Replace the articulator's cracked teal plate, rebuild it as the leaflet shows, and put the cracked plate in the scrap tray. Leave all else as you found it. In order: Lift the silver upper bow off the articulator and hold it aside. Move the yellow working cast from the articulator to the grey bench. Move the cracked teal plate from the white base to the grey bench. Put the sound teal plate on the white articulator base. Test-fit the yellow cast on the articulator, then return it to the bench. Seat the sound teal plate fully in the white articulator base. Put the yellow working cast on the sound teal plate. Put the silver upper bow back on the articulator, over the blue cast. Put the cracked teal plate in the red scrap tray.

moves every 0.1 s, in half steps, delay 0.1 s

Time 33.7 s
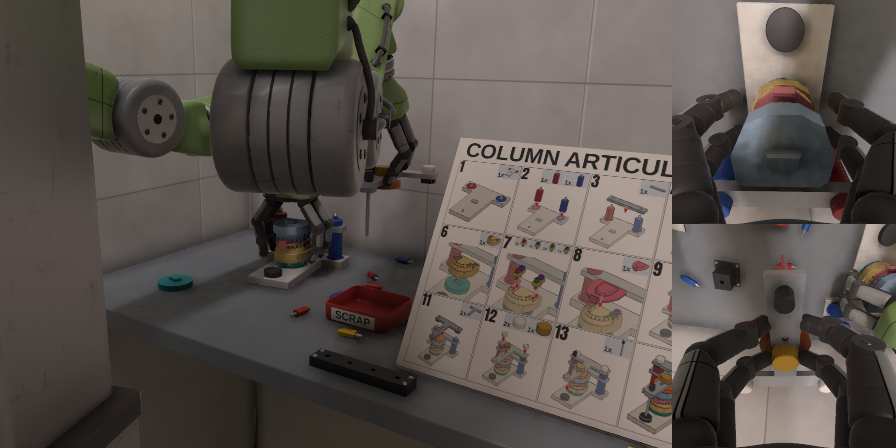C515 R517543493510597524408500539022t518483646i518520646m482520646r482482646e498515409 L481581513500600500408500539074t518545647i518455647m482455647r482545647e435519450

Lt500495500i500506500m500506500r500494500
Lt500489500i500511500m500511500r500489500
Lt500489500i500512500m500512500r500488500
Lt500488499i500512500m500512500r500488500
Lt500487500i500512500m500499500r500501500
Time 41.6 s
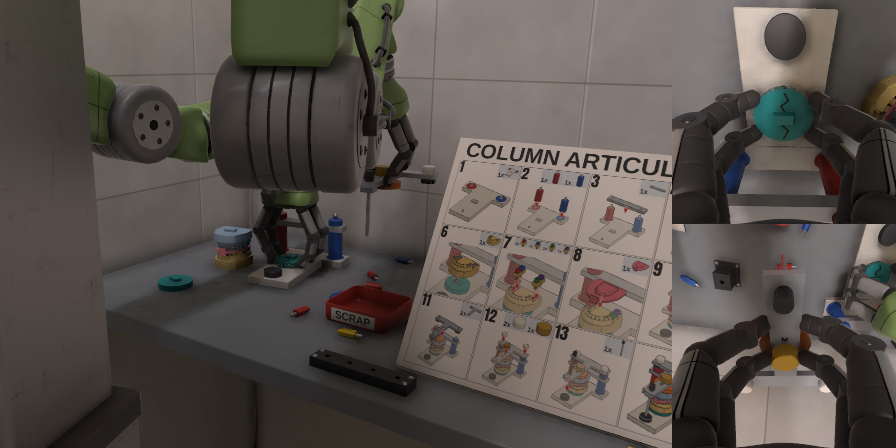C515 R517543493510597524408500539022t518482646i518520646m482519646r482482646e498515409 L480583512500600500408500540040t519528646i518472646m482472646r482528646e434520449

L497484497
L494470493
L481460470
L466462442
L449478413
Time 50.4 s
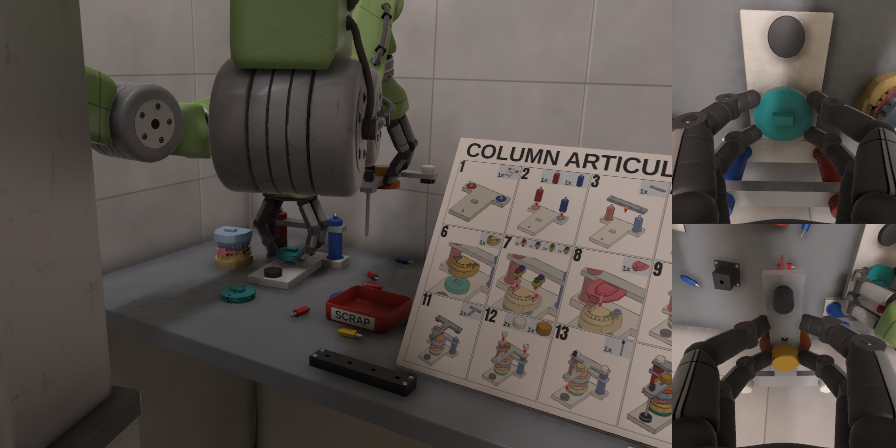C515 R517543493510597524408500539022t518482646i518520646m482519646r482482646e498514409 L481580512499600500408500539039t519527646i518472646m482472646r482528646e435520449

L498504499
L498510499
L497510497
L497508497
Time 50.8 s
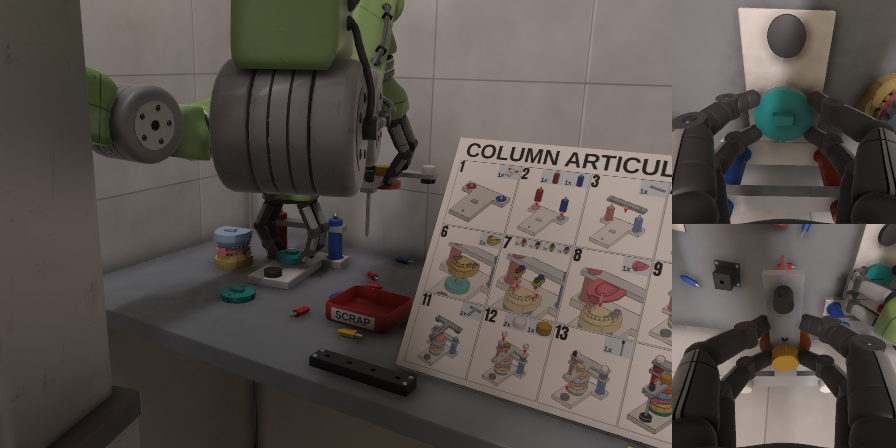C515 R517543493510597524408500539022t518482646i518520646m482519646r482482646e498514409 L481581512500600500408500539039t519527646i518472646m482472646r482528646e435520449

L497506497
L498506499
hold
hold
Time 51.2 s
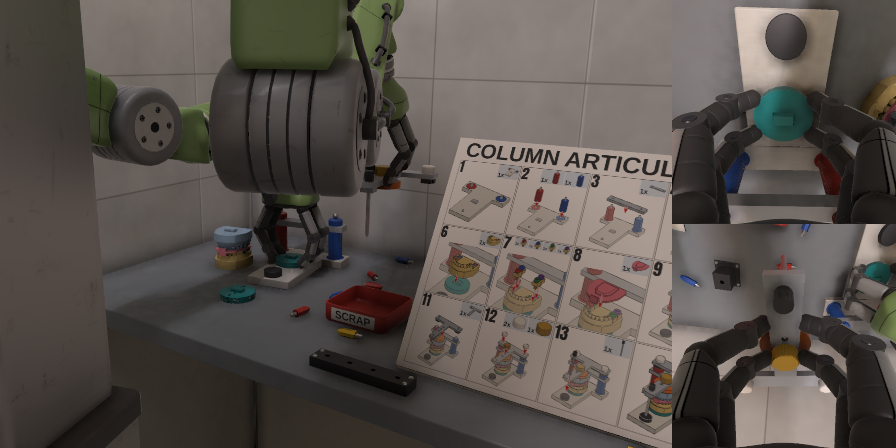C515 R517543493510597524408500539022t518482646i518520646m482519646r482482646e498514409 L481583512500600500408500539039t519527646i518472646m482472646r482528646e435521449

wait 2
L497498497t500493498i500509498m500510498r500492498
L497496497t500498499i500503499m500503499r500497499
Lt500501500i500499500m500499500r500501500
L498492499t500501500i500499500m500499500r500501500
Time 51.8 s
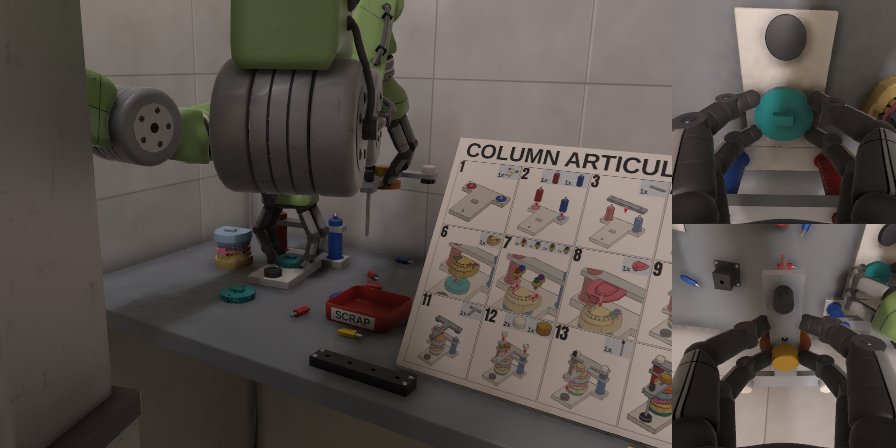C515 R517543493510597524408500539022t518482646i518520646m482519646r482482646e498514409 L480583512500600500408500539040t519528646i518471646m482471646r482528646e434521449

L498480499t500502500i500498500m500498500r500501500
L496462499t500502500i500498500m500498500r500502500
L482440504t500506500i500494500m500494500r500506500
L463428511t499511500i500489500m500489500r500511500
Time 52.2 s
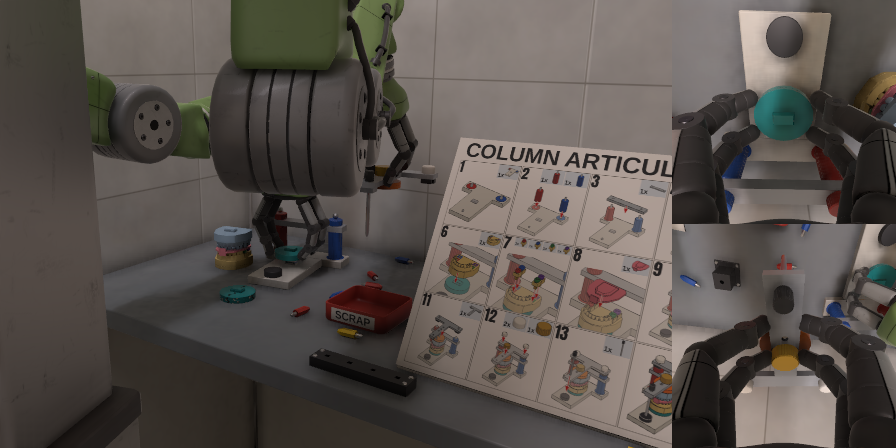C515 R517543493510597524408500539022t518482646i518520646m482519646r482482646e498514409 L480578512500600500408500539045t519530646i518469646m482469646r482530646e434520449

L434440524t499514500i500487500m500487500r500514500
L413464533
L404484537498498500500t500505500
Re500502502 L411494533e460492515
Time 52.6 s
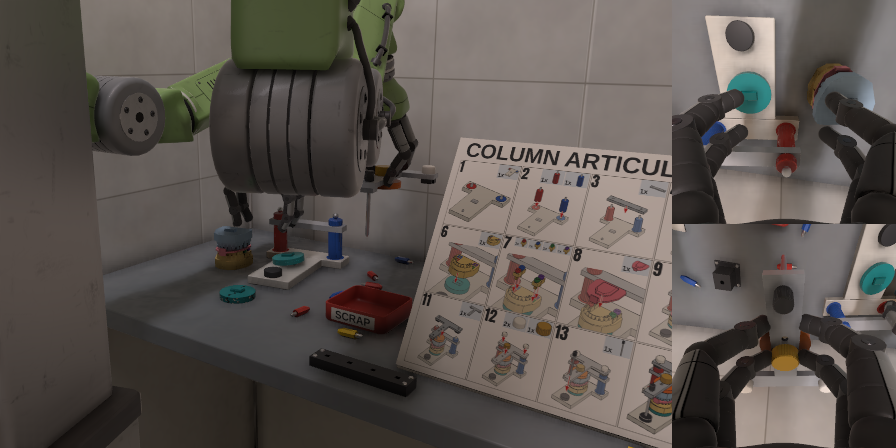C515 R517543493510597524408500539022t518482646i518520646m482519646r482482646e498514409 L466568517500600500408500539072t518544646i518456646m482456646r482544646e429518451

L432498524500498500500
L454498515
L479500505
L492498500
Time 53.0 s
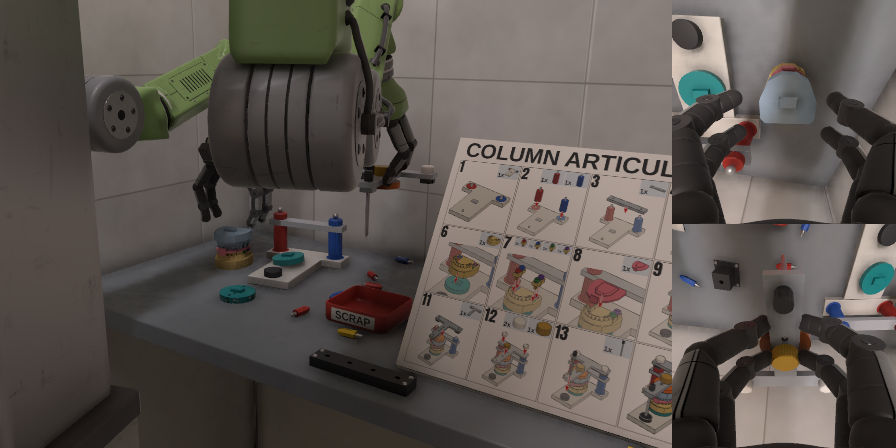C515 R516543493510597524408500539022t518482646i518520646m482519646r482482646e498514409 L454568522501600500407501538073t518545647i518455646m482455646r482545646e422518453

hold
hold
L500514498
L500532498
